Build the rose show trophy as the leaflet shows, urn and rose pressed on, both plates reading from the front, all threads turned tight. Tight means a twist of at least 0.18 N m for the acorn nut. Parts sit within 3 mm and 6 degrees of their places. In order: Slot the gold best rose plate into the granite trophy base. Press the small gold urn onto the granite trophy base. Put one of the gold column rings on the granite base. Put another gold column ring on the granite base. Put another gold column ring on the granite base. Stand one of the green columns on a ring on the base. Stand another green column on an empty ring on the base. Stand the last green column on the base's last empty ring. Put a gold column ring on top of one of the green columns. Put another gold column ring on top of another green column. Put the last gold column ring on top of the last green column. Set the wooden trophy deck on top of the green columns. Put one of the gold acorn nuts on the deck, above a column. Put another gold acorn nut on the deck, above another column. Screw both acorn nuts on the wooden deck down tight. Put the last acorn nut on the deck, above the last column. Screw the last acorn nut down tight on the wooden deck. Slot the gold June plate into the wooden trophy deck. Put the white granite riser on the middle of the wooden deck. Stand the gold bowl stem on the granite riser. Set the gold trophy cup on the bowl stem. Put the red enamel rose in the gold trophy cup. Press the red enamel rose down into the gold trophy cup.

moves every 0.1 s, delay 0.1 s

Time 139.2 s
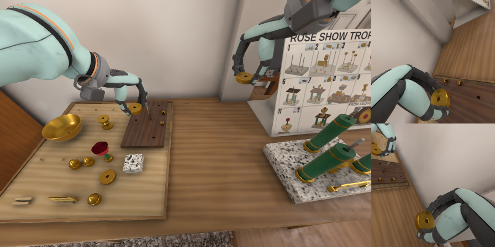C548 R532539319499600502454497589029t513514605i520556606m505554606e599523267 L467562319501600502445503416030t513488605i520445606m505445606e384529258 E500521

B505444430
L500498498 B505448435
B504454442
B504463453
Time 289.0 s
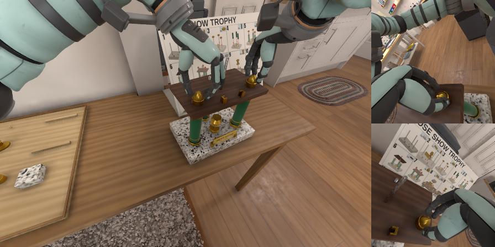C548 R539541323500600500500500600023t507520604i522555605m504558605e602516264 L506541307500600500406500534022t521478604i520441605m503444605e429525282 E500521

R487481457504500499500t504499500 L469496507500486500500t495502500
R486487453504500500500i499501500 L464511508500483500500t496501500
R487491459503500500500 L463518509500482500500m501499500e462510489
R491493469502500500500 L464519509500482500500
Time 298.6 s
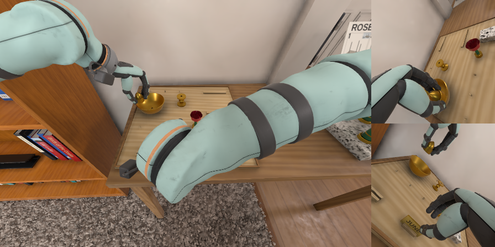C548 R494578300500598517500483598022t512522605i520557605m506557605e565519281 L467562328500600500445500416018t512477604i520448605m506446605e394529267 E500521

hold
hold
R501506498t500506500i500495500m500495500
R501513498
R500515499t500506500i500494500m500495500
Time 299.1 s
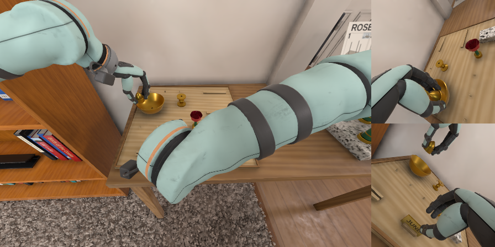C548 R494580300500598517500483598021t512523605i520556606m506556605e565520282 L467562328500600500445500416018t512477604i520448605m506446605e394529267 E500521

R500514499t500506500i500494500m500495500
R501508498t500506500i500494500m500495500
R501502498t500506500i500494500m500494500
Rt500506500i500494500m500494500
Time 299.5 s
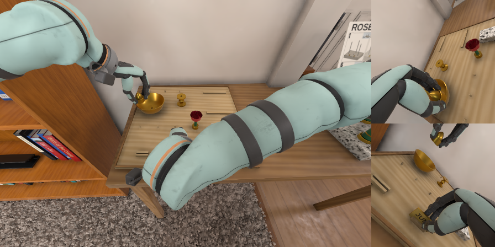C548 R494586299500598517500483598006t512530605i520548606m506549606e564524283 L467562328500600500445499416018t512477604i520448605m506446605e394529267 E500521

Ri500495500m500494500
Rt501506497i499497498m500498498
Rt501512495i498495497m499497497
Rt502516493i498494497m499495496
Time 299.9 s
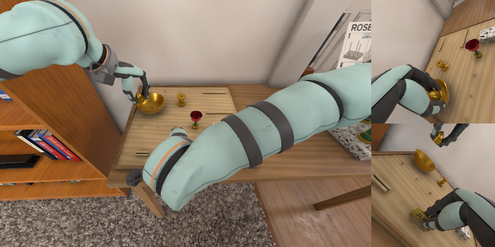C548 R494586299500598517500483598000t512532606i521544606m506545606e564524283 L467562328500600500445500416018t512477604i520448605m506446605e394529267 E500521

R501496499
R502485499t502513495i498493497 L501498499
R505474501500498500500
R517468506500495500500
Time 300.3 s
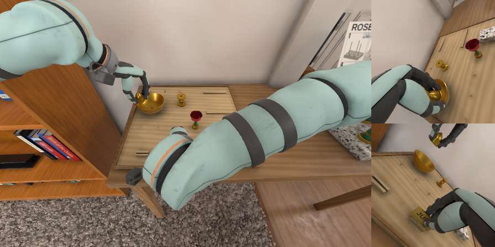C548 R495583299500598517500483598000t513535604i521545606m505546605e565522282 L467562328500600500445499416018t512477604i520448605m506446605e394529267 E500521

R530466510500493500500
R537466513500491500500
R537466514500490500500
R537466514500491500500
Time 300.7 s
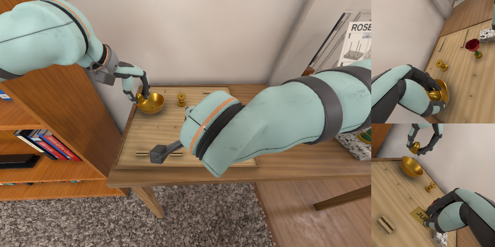C548 R506569304498598517490483598000t512534604i520545605m505546605e583519277 L467562328500600500445500416018t512477604i520448605m506446605e394529267 E500521

R537466513500491500500
R537467513500490499500
R537466514500490499500 Lm499507497
R537467514500491500500
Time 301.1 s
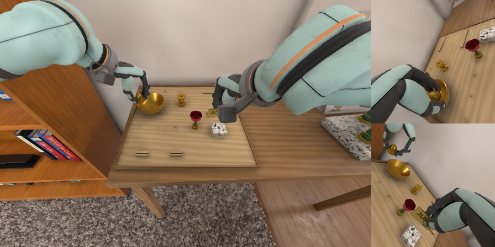C548 R522555311496599517475483595000t512534604i520545605m505546605e603520265 L467562328500600500445500416018t512477604i520448605m506446605e394529267 E500521

R537467514500491500500
R536466514500490500500
R536466514501490500500
R536466514501490499500
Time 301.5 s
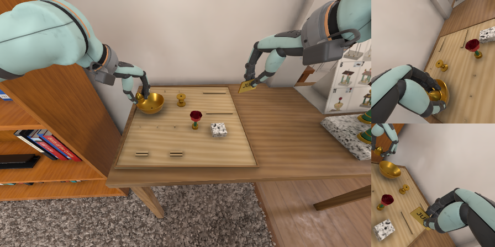C548 R538540317493599515461483591000t512534604i520545605m505546605e614521255 L467562328500600500445500416017t512477604i520448605m505446605e394529267 E500521

R536466514500491499500
R536467514500491500500
R535468513500491500500
R529473510501492499500
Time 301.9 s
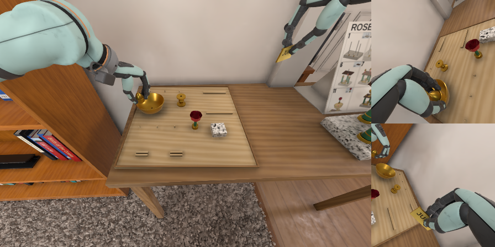C548 R555526324490598514448483584000t512534604i520545605m505546605e616521251 L467562328500600500445500416017t512477604i520448605m505446605e394529267 E500521

R521479507501494499500
R511488504
hold
hold
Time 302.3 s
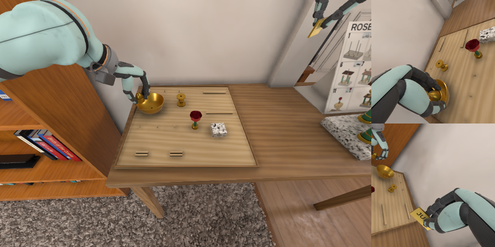C548 R564517328489598514441482579000t512534604i520545605m505546605e614519253 L467562328500600500445499416017t512477604i520448605m505446605e394529267 E500521

R500498498
hold
B503495494
B509486482
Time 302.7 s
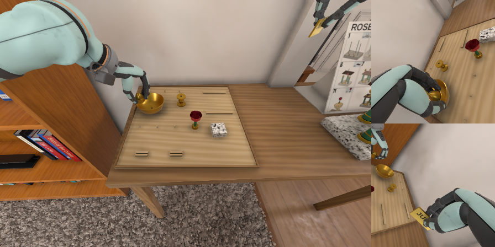C548 R565517328490598514441483579000t512534604i520545605m505546605e615519253 L467562328500600500445499416017t512477604i520448605m505446605e394529267 E500521

L503499500500500500500 B516476469
B521466458
B525458448
B529452440
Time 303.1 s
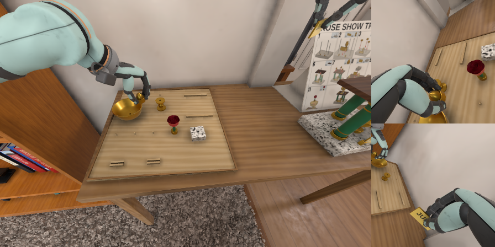C548 R565517329490599514441483579000t512534604i520545605m505546605e616520253 L468562329500600500445500416017t512477604i520448605m505446605e396530267 E500521

B531448436
R500498498 B531447434
B531447433
B531448435
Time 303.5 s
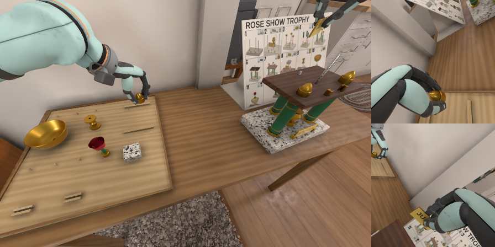C548 R564517328490598514441483579000t512534604i520545605m505546605e615519252 L467562328500600500445500416017t512477604i520448605m505446605e394529266 E500521

B529452441
B525459449
B520468458
B514477470
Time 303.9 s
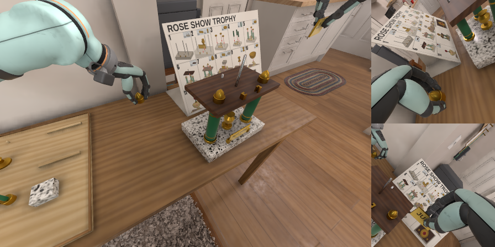C548 R564517328489598514441482579000t512534604i520545605m505546605e613519252 L467562328499600499445499416017t512477604i520448605m505446605e392529265 E500521

B508486483
hold
hold
hold
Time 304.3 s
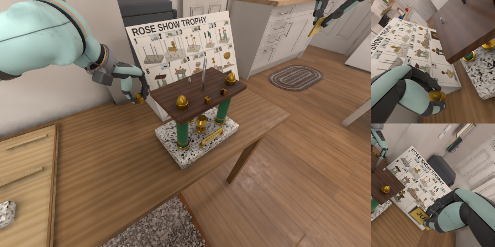C548 R564517328489598514441482579000t512534604i520545605m505546605e613519252 L466562328500600500445500416017t512477604i520448605m505446605e392529266 E500521

hold
hold
hold
hold
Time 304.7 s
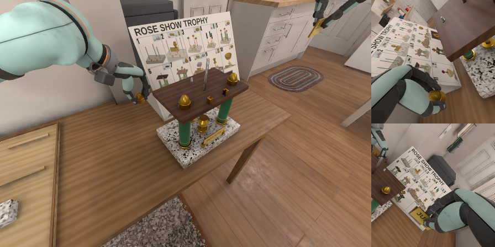C548 R564517328490598514441483579000t512534604i520545605m505546605e614519253 L467562328500600500445500416017t512477604i520448605m505446605e394529267 E500521

hold
hold
hold
L501485499
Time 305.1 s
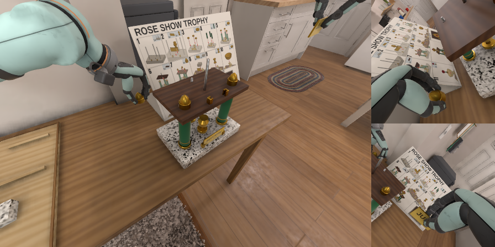C548 R564517328490598514441483579000t512534604i520545605m505546605e615519253 L467562328500600500445500416017t512477604i520448605m505446605e394529267 E500521

L505471499i499505499
L517464499
L531463500
L543471501
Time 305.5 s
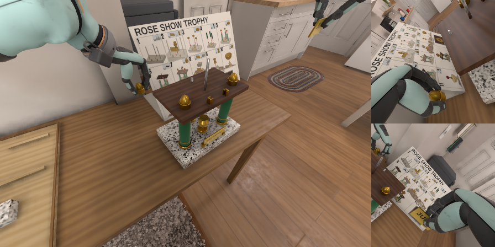C548 R564517328490598514441483579000t512534604i520545605m505546605e615519253 L471552328500600500445500416018t512477604i520447605m505446605e398525268 E500521

L550481501500500500500
L552485501
L550488501500500500500
L539495500500500500500
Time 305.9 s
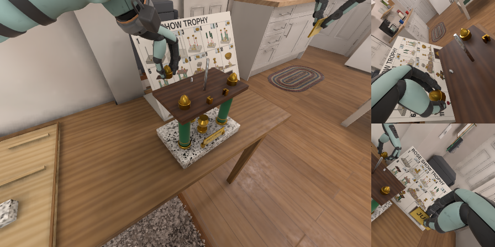C548 R564517328490598514441483579000t512534604i520545605m505546605e614519253 L491543329499600499445499416017t513477604i520447606m505446605e416518276 E500521

L525503499
L511504499
hold
hold
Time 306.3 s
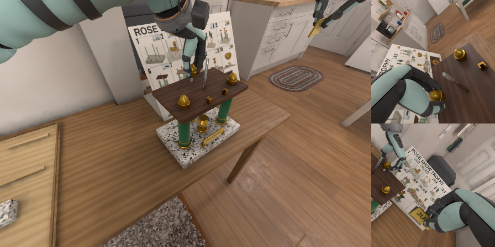C548 R564517328490598514441483579000t512534604i520545605m505546605e614519253 L504543330499600498445498416017t513477604i520447606m505446605e427517279 E500521

hold
hold
hold
L498498499
hold
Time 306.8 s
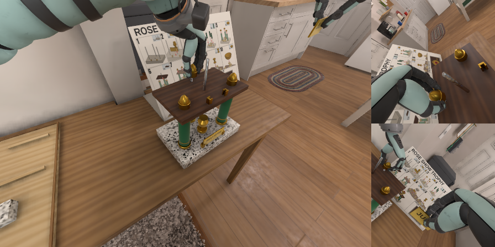C548 R564517328490598514441483579000t512534604i520545605m505546605e614519253 L504543330499600499445498416017t513477604i520447606m505446605e427517279 E500521

hold
hold
L499500499
L499502499500500499500
L498503499
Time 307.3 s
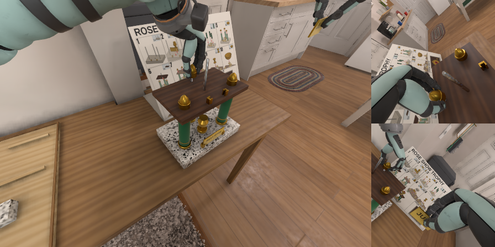C548 R564517328490598514441483579000t512534604i520545605m505546605e614519253 L504543330499600499445498416017t513477604i520447606m505446605e426517279 E500521

L498503499500500499500
L499503499500500498500
Rt501512495 L499504499
L499503499499500499500
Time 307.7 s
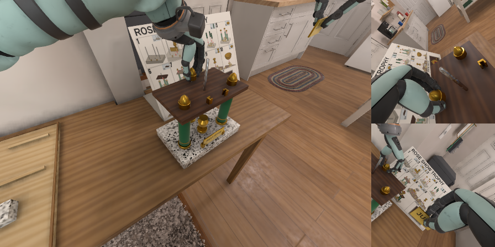C548 R564517328490598514441483579000t512534604i520545605m505546605e614519253 L504546330502600498445500416018t513477604i520447606m505446605e425519279 E500521

hold
hold
L498499499502500501500t500487496i499506498m500506498
L498498499503501502500
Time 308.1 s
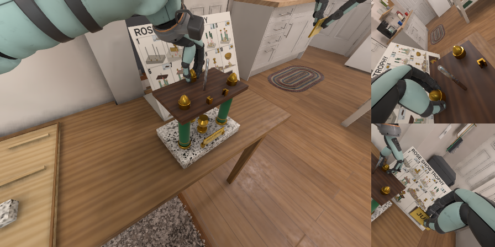C548 R564517328490598514441483579000t512534604i520545605m505545605e614519253 L504546330502600498445499416018t513477604i520447606m505446605e425520280 E500521

L498498499502509502500
L498498499501519501500
L498498499500533500500
L498498499500545500500
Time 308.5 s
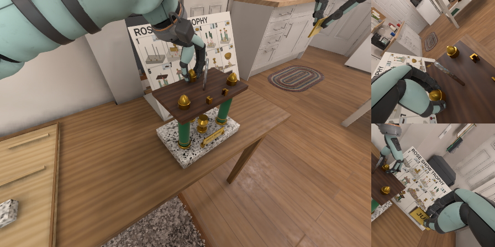C548 R564517328490598514441483579000t512534604i520545605m505545605e614519253 L503546330499600500429500430017t513477604i520447606m505446605e424522280 E500521

L498498500500550500500
L498498500500551500500
L498498500500551499500
L499498499500548499500t498488497i499508498
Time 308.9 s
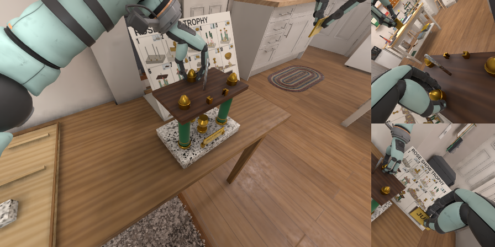C548 R564517328490598514441483579000t512534604i520545605m505545605e614519253 L503546330499600500400499498018t514476604i520446606m505446605e431530284 E500521

L499499499500530499500
L499499499500511500500
hold
hold
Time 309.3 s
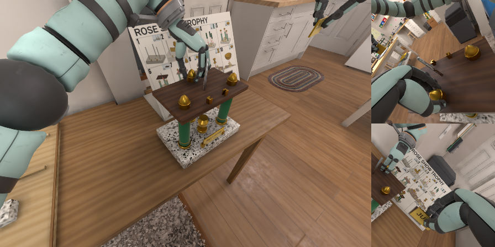C548 R564517328490598514441482579000t512534604i520545605m505545605e614519253 L503546330501600500406501534017t514477604i521447606m505446605e446529284 E500521

L499499498500500500500
Lt497488497
hold
hold
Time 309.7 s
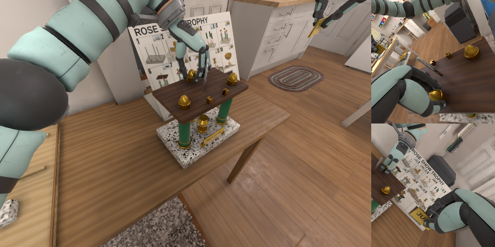C548 R564517328490598514441483579000t512534604i520545605m505545605e614519253 L503546330500600500406500534017t513477604i521447606m505446605e446529284 E500521

L499499499500491500500t498489497i498506498m500505498e494507502
L499499500500481500500t499496499i499502499m500502499
L499498500501468500500t501500500i500499500m500499500
L499499500501456500500t501501500i500499500m500499500
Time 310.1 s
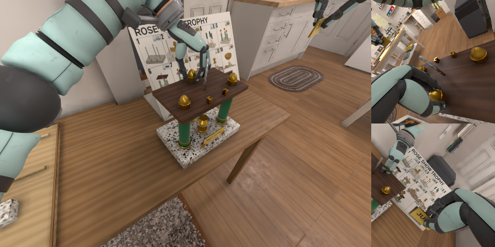C548 R564517328490598514441482579000t512534604i520545605m505545605e614519253 L504546330500600500401500514019t512478604i521447606m505445605e441531285 E500521

L498499499500452500500t501502500i500498500m500498500
L498498498500452499500t501502500i500498500m500498500
L499497498501451499500t500502500i500498500e486486494
L500497498501451499500
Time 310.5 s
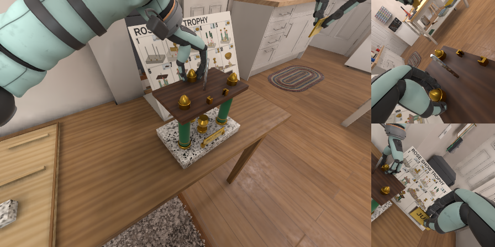C548 R564517328490598514441483579000t512534604i520545605m505545605e614519253 L503546330499600500417499445024t513480605i521444606m505443605e426529282 E500521

L500497498500452499500t500500499i500498500
L499498499500452499500t500499500i499498500m500499500
L499498499500451500500
L500498498500451500500
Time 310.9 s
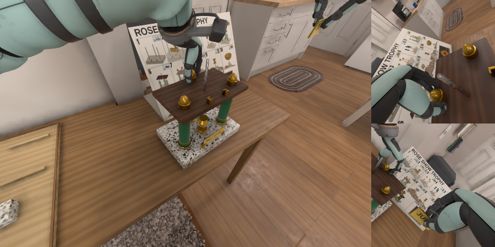C548 R564517328490598514441483579000t512534604i520545605m505545605e614519253 L503547330500600499477499403025t513480604i521442606m505442605e428518280 E500521

L500498499501452501500
L499498499500452501500
L499498498500451500500
L499497498501454500500i500501499
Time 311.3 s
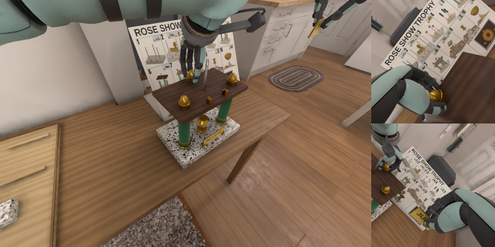C548 R564517328490598514441483579000t512534604i520545605m505545605e614519253 L503547331500600499549499413026t513480605i520441606m505442605e445506275 E500521

L500497498501472501500
L500497498500491501500
hold
hold
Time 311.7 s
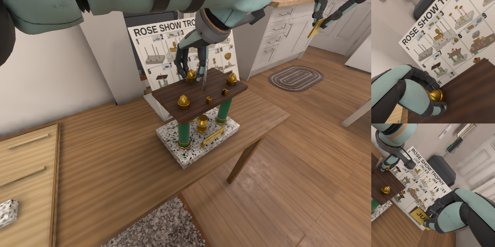C548 R564517328490598514441483579000t512534604i520545605m505545605e614519253 L503546330500600500576500435025t513480605i520442605m505442605e459503271 E500521

hold
hold
L499499498500513500500t500496500i500504500m500504500
L499500498500527500500
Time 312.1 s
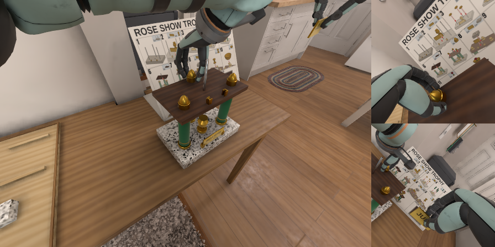C548 R564517328490598514441482579000t512534604i520545605m505545605e614519253 L503546330499600500574500433025t513480605i520442605m505442605e459503271 E500521

L498499499500539499500t500498500i500501500m500501500
L498499499499548499500t501488497i499503499m500505498
L498499499500552499500t501476491i498509497m499510495
L499498499500553499500t502473489i498512496m499512495
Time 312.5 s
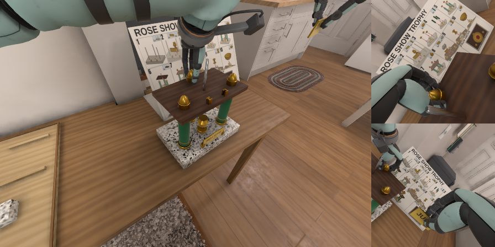C548 R564517328490598514441482579000t512534604i520545605m505545605e614519253 L503547330499600499519500402019t514476605i520444605m505445605e442507276 E500521

L499498499500553500500t501476490m500510496
L499498500500553499500t501477491
L499498500499553499500t501478492
L500498499499554499500t501480493i499510497m500509497
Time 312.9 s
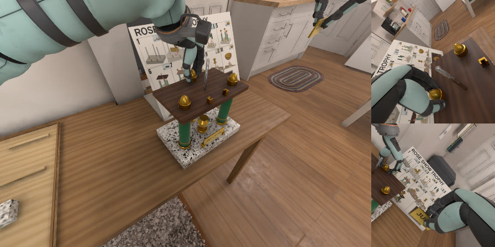C548 R564517328490598514441483579000t512534604i520545605m505545605e615519253 L503546330499600500441499419017t513475604i519445605m505445605e426522280 E500521

L500498499499553499500t500482494i499509498m499508497
L500498499500553499500t500484495i499508498m499507498
L500498499500554499500t500486496i499507498m500506498
L500498499499550500500t500487496i500506498m500504498
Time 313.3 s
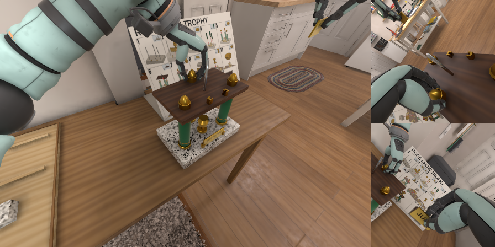C548 R564517328490598514441483579000t512534604i520545605m505545605e615519253 L503546330499600501401500488017t513475604i520444605m505446605e430532284 E500521

L500498498499531500500t499489497
Lt499490497
L500498497500502500500m500503499
Li499505499
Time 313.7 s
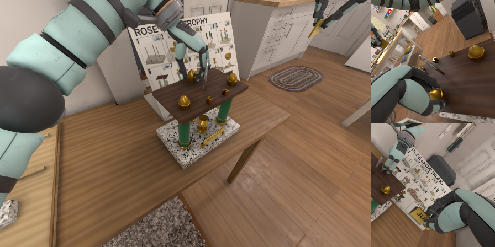C548 R564517328490598514441483579000t512534604i520545605m505545605e614519253 L503546330500600500403500525018t513476604i520444605m505446605e442531284 E500521

Lt499491497
Rt503513496m499493497 L500498498500497500500t500493498i499504499m500502499
L500498498500484500500t500497500i500501500m500501500
L499498498500469500500t501500500i500499500m500499500
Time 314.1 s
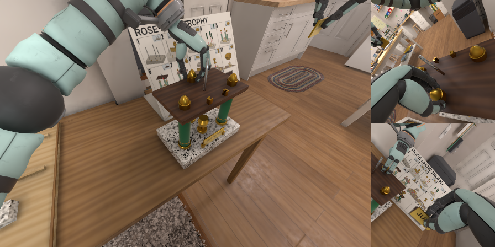C548 R564517328490598514441483579000t512534604i520545605m505545605e614519253 L504546330499600500402500520019t513477604i520445605m505446604e442531285 E500521

L499498498500457500500t501500500i500498500m500498500
L499498498500450500500t501501500i500497500m500497500
L499499498500448499500
L499498498501448499500i500499500
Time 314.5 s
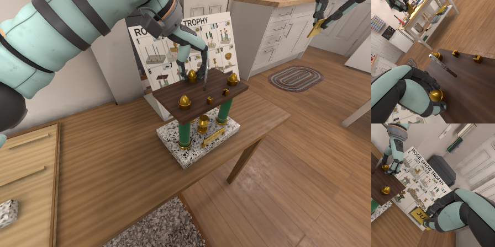C548 R564517328490598514441483579000t512534605i520545605m504545605e615519253 L504546330499600499411499454023t512479605i520443605m505443605e428531283 E500521

L499498498500447499500i500501500
L500498499500447499500
L500498499500447500500t501501500
L499498499500447501500i500499500
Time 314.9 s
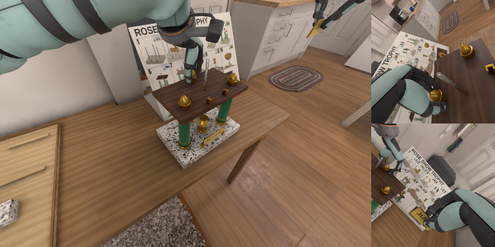C548 R564517328490598514441483579000t512534605i520545605m504545605e614519253 L504547330500600499473499404023t512479605i520443605m505443605e427519280 E500521

L499498499500447501500m500499500
L499498498500446501500
Rt501513495m500494497 L499498498501446501500
L499497498501450501500
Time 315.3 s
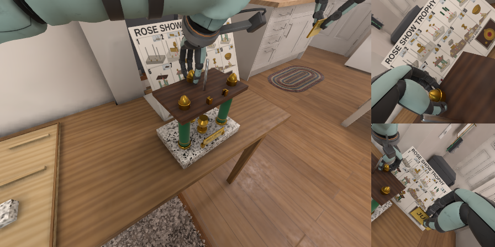C548 R564517328490598514441483579000t512534605i520545605m504545605e614519253 L503547330500600499552499415025t513480605i520442605m505442605e446506275 E500521

L500496498500470500500
L500497498500490500500
hold
hold
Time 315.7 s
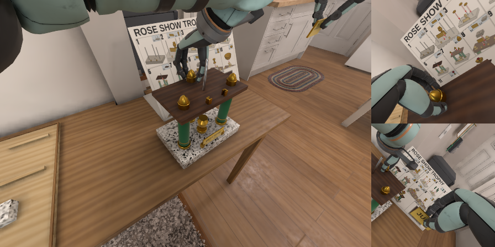C548 R564517328490598514441483579000t512534605i520545605m505545605e614519253 L503546330500600500580500440026t513480605i520442605m505442605e461503271 E500521

hold
hold
hold
L499499498
hold
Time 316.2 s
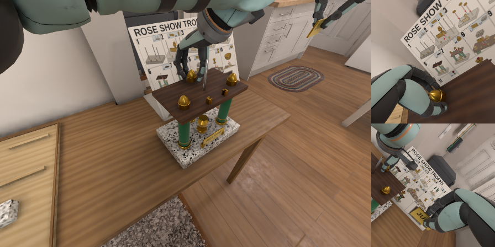C548 R564517328490598514441483579000t512534605i520545605m505545605e614519253 L503546330500600500580500440026t513480605i520442605m505442605e461503271 E500521

hold
L499498498500508500500t500496499i500502500m501502500
L499498498500519500500t500495499i500504500m501504500
L498498499500532500500t499496500
L498499499500543499500t500491498i499503499m500503499
